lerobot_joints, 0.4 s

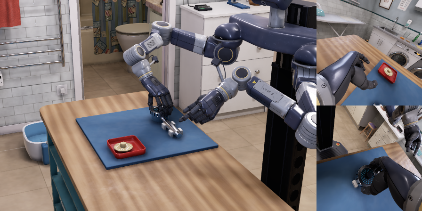R joints 51 100 -94 80 137 -81 -82, 460 -189 55, 0 -1 -100, -29 96 -1, 68, tips 14 6 125, 21 90 125, 3 89 125, -12 83 122, -27 85 110. L joints 38 76 -74 117 27 -82 129, 551 67 148, 54 -62 -57, -76 -65 -1, 41, tips 15 -8 124, 16 -86 125, 7 -44 74, -10 -40 66, -21 -39 60. Torso joints 465. Base. Camera 1536 1210 817, -56 -73 -39, -80 61 1
{"right_j1.pos": 50.9, "right_j2.pos": 100.0, "right_j3.pos": -93.9, "right_j4.pos": 80.0, "right_j5.pos": 136.5, "right_j6.pos": -81.5, "right_j7.pos": -81.9, "right_grip.pos": 71, "right_thumb_x.pos": 14.0, "right_thumb_y.pos": 6.2, "right_thumb_z.pos": 124.6, "right_index_x.pos": 21.2, "right_index_y.pos": 90.2, "right_index_z.pos": 125.3, "right_middle_x.pos": 3.5, "right_middle_y.pos": 89.0, "right_middle_z.pos": 125.0, "right_ring_x.pos": -12.5, "right_ring_y.pos": 83.3, "right_ring_z.pos": 122.0, "right_little_x.pos": -27.5, "right_little_y.pos": 84.8, "right_little_z.pos": 109.5, "left_j1.pos": 38.1, "left_j2.pos": 76.3, "left_j3.pos": -74.0, "left_j4.pos": 117.1, "left_j5.pos": 26.8, "left_j6.pos": -82.2, "left_j7.pos": 129.4, "left_grip.pos": 43, "left_thumb_x.pos": 15.1, "left_thumb_y.pos": -8.4, "left_thumb_z.pos": 124.0, "left_index_x.pos": 15.5, "left_index_y.pos": -85.5, "left_index_z.pos": 125.2, "left_middle_x.pos": 6.7, "left_middle_y.pos": -43.5, "left_middle_z.pos": 73.8, "left_ring_x.pos": -9.5, "left_ring_y.pos": -40.0, "left_ring_z.pos": 65.8, "left_little_x.pos": -21.0, "left_little_y.pos": -39.3, "left_little_z.pos": 59.6, "t1.pos": 465.1, "forward.pos": 0.0, "left.pos": 0.0, "turn_left.pos": 0.0}

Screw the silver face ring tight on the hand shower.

{"right_j1.pos": 65.5, "right_j2.pos": 100.5, "right_j3.pos": -90.5, "right_j4.pos": 101.6, "right_j5.pos": 118.6, "right_j6.pos": -55.1, "right_j7.pos": -32.2, "right_grip.pos": 56, "right_thumb_x.pos": 16.6, "right_thumb_y.pos": 38.5, "right_thumb_z.pos": 119.8, "right_index_x.pos": 20.5, "right_index_y.pos": 70.4, "right_index_z.pos": 124.4, "right_middle_x.pos": 3.8, "right_middle_y.pos": 77.4, "right_middle_z.pos": 123.3, "right_ring_x.pos": -12.5, "right_ring_y.pos": 83.0, "right_ring_z.pos": 122.0, "right_little_x.pos": -27.5, "right_little_y.pos": 84.9, "right_little_z.pos": 109.5, "left_j1.pos": 38.1, "left_j2.pos": 76.3, "left_j3.pos": -74.0, "left_j4.pos": 117.0, "left_j5.pos": 26.8, "left_j6.pos": -82.2, "left_j7.pos": 129.4, "left_grip.pos": 43, "left_thumb_x.pos": 15.1, "left_thumb_y.pos": -8.9, "left_thumb_z.pos": 124.0, "left_index_x.pos": 15.5, "left_index_y.pos": -85.7, "left_index_z.pos": 125.2, "left_middle_x.pos": 6.7, "left_middle_y.pos": -43.5, "left_middle_z.pos": 74.0, "left_ring_x.pos": -9.6, "left_ring_y.pos": -40.0, "left_ring_z.pos": 65.9, "left_little_x.pos": -21.6, "left_little_y.pos": -39.3, "left_little_z.pos": 59.7, "t1.pos": 465.1, "forward.pos": 0.0, "left.pos": 0.0, "turn_left.pos": 0.0}
